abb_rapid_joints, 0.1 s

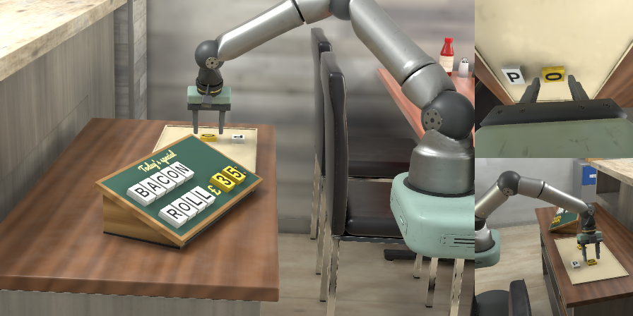R joints 50 49 42 85 -59 61 -83, 591 -310 39, 3 -34 -94, 100 9 0, 55. Torso joints 371. Camera 459 1719 590, 2 -95 -30, -100 -4 3
MoveAbsJ [49.6,49.0,42.3,84.6,-58.9,61.2,-82.7], vmax, fine, tool0;
g_MoveTo 55.5;
Set_torso [370.6];

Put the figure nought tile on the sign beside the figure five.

MoveAbsJ [49.3,49.7,41.6,85.2,-59.7,60.0,-81.8], vmax, fine, tool0;
